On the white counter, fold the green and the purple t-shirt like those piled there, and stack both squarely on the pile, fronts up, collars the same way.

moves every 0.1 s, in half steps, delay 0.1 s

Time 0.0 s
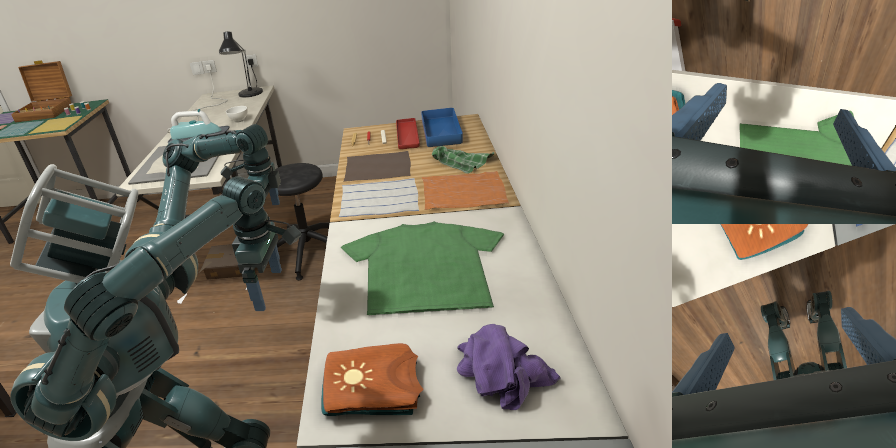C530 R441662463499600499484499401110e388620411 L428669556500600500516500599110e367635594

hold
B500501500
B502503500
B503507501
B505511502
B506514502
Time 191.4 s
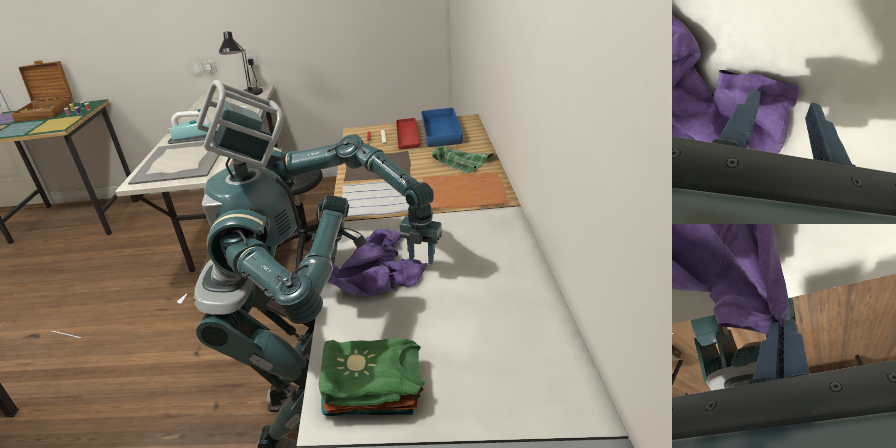C530 R456717545469595501495500400004e452677474 L527732570495600503588506453048e486665627

L503526499504500506500
L503520499
L500510500501500503500
L500504500
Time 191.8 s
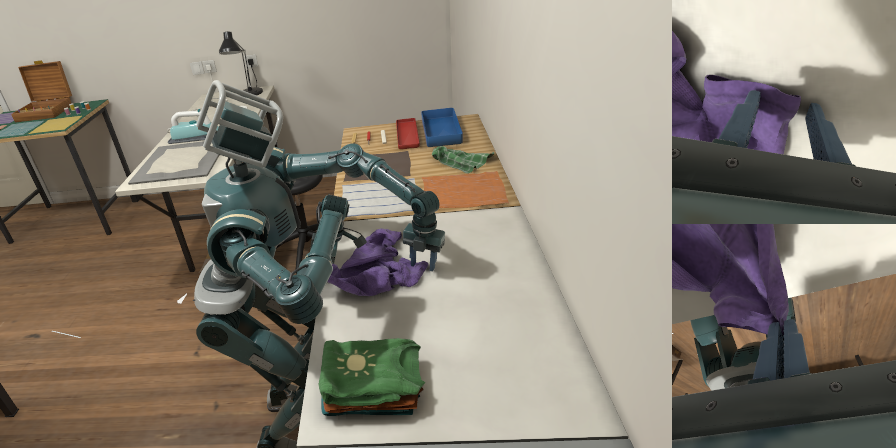C530 R456717545469595501495500400004e452677474 L528737570491600505588510453048e486669625

R500500500
hold
L500504500500500500496
L498504499
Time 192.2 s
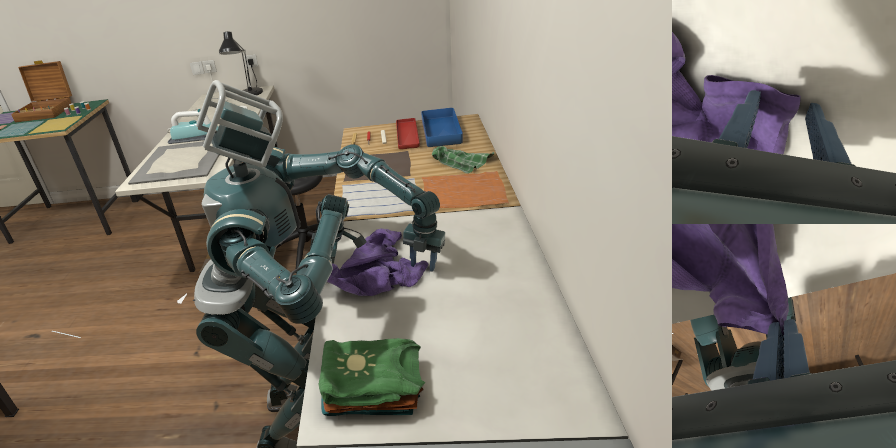C530 R456717546469595501495500400004e452677474 L528737570491599505588510453044e486669624

L496504500500500500495
L495504502
L495504502501500503495
L494504504
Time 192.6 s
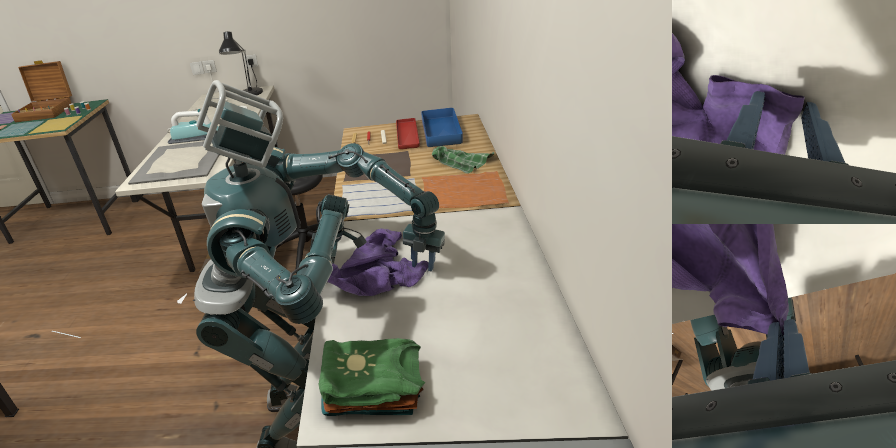C530 R456716546469595501495500400004e452677474 L527737570491600505588510453035e486669625

L493504501500500500493
L492504503
L494504504499500502496
L495504502
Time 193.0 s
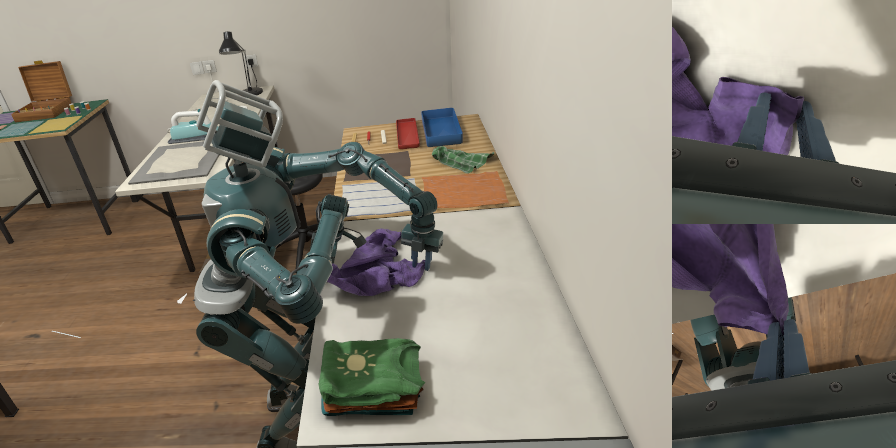C530 R456716546469595501495500400004e452677474 L526737570491600505588510453025e487668627

L495504502500500500495
L492504503
L494504504500500500495
L494504504
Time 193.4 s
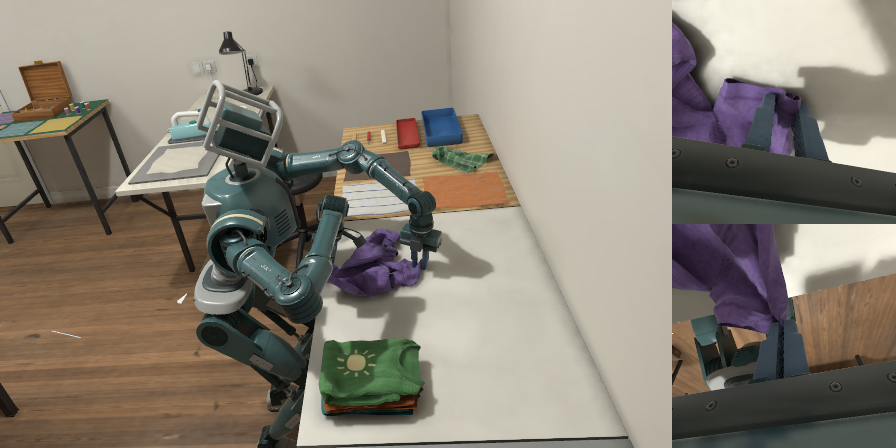C530 R456716546469595501495500400004e452677474 L525737571491599505588510453015e487667628

L495504502500500500496
L492504503
L492504503500500500494
L492504503500500500494
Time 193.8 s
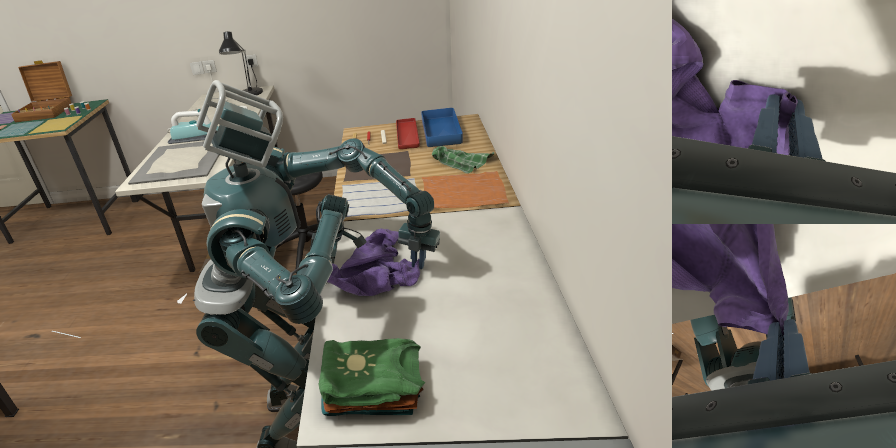C530 R456716546469595501495500400004e452677474 L524736572491599505588510453005e487666630

L494506504
hold
hold
L497506501500500500490
